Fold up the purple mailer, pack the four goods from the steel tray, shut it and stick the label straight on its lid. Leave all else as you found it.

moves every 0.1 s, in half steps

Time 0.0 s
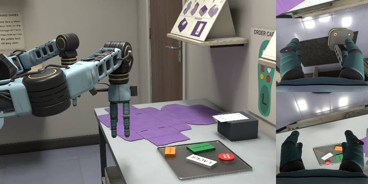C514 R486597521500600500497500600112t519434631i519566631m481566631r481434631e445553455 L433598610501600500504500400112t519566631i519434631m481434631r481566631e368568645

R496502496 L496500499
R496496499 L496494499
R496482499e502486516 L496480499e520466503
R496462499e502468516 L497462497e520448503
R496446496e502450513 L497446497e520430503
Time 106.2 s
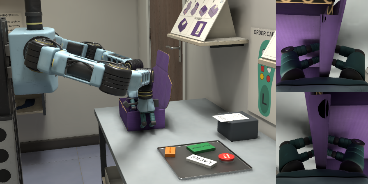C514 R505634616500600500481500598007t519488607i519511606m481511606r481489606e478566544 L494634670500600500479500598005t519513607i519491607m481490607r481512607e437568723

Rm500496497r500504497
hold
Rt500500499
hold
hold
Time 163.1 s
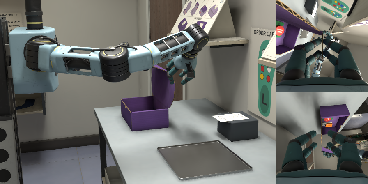C514 R536579605476576560403488477027t519478631i519522631m481522631r481478631e478552539 L512574670552515416542410510002t519509631i519491631m481492631r481510631e408582735

L502482510489500545500t500505500i500494500m500494500r500506500
L495480523492500540500t500510500i500491500m500490500r500511499
L486478537492500537500t500506500i500495500m500494500r500506499
L481470560491500547500t500506500i500493500m500492500r500506500
L481466577491498558500t500504500
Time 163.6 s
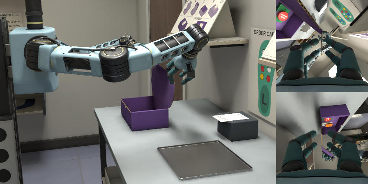C514 R536579605476576560403488477027t519478631i519522631m481522631r481478631e478552538 L511570675546524414567428516018t519518631i519483631m481483631r481518631e410575738

L491482575501494568500
L501504565513490572500i500497500r500502500
L510524552525488572500m500499500
L513532547530488572500
L513536544532488570500
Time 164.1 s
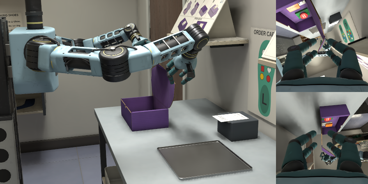C514 R536579605476576560403488477027t519478631i519522631m481522631r481478631e478552538 L511571688533549419593466517026t519521631i519479631m481479631r481521631e417565739

L513536544532488570500t500501500m500499500r500501500
L515538542532488570500
L512536539530490569500
L506526525523492551500
hold
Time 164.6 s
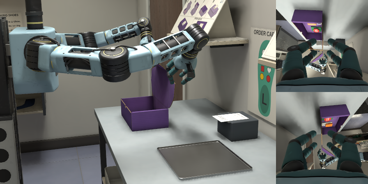C514 R537579605476576560403488477027t519478631i519522631m481522631r481478631e478552538 L514578698508574433597509522027t519522631i519478631m481478631r481522631e432555731

hold
L493504499
L493502499
hold
R493508504t500502499i500496499m500497499r500504499 L496508490t500499500i500502500m500503500r500497500
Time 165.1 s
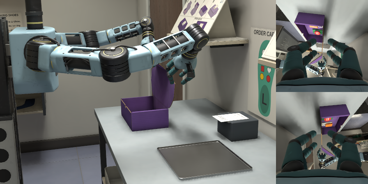C514 R536579605476576560403488477027t519478631i519522631m481522631r481478631e478552538 L514579698505576435597513523027t519522631i519478631m481478631r481522631e433554730

R489520514500500497500t500506498i500491497m500491497r500510497 L496522479501500496500t500495499i500509498m500509498r500490498
R483534523501500496500t500501500i500498500m500498500r500502500 L497534469t500499500i500502500m500502500r500498500
R480542528503500494500t500504499i500493498m500493498r500507498 L497540463501500493500t500495499i500508498m500508498r500492498
R481542531503500494500t500500501i500502501m500502501r500498501 L497542460501500493500t500501501i500499501m500499501r500500501
R482544530501502493500t500502500i500496499m500496499r500504499 L497544460501500493500t500497500i500505499m500506499r500494499
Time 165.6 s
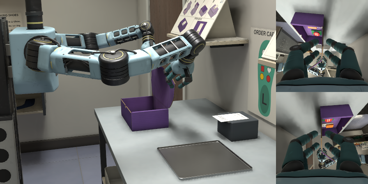C514 R535585609478576561403491476016t519483630i519515629m481515629r481485630e477555537 L515585693507576436597510523017t519518630i519485630m481485630r481515630e432558730

R485536524t500501502i500501502m500501502r500499502 L497536466t500498501i500499501m500499501r500502501
R487524516t500502499i500496499m500497499r500504499 Lt500497499i500504499m500505499r500495499
R492510506501500499500t500500501i500501501m500501501r500498501 Lt500501500i500498501m500498501r500502501
Rm500501501 Lt500500501r500503501
Rt500503501i500498501m500498501r500502501 L494502497t500497501i500502501m500503501r500497501
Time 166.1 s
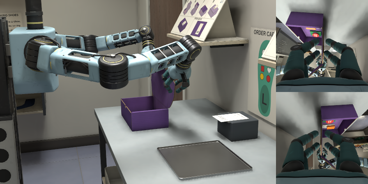C514 R533589612480577561403493477015t519484631i519515630m481515630r481485630e477557537 L515589689509577436597508523016t519517631i519485630m481486631r481514631e432560730

Rt500505500i500497501 Lt500496500
Rt500506499i500496500m500496500r500504500 Lt500494500i500504500r500495500
Rt500505500i500495500m500496500r500504500 Lt500495500i500504500m500505500r500495500
R494500500t500505500i500495500m500496500r500504500 Lt500495500i500504500m500505500r500494500
Rt500504500i500495500m500496500r500504500 Lt500495500i500504500m500505500r500494500
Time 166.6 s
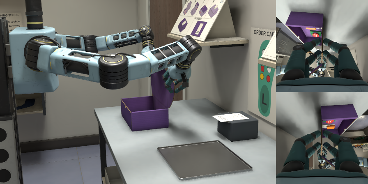C514 R533589612480576561403493477003t519490631i519510631m481511631r481489631e477557537 L515589689509577436597508523004t519510631i519489631m481491631r481509631e432560730

Rt500505500i500495500m500496500r500504500 Lt500495500i500504501m500500499r500500499
Rt500499500i500500499m500496500r500505500 Lt500499500i500501500m500503499r500497499
Rt500502499i500497499m500499500r500501500 Lt500495497i500508496m500511495r500489495
Rt500507497i500490495m500492496r500508496 Lt500490495i500515492m500518492r500482492
Rt500511495i500483492m500485492r500515492 Lt500487493i500519489m500521489r500479489
Rt500513493i500479489m500482490r500519489 Lt500488494i500518490
Rr500518490
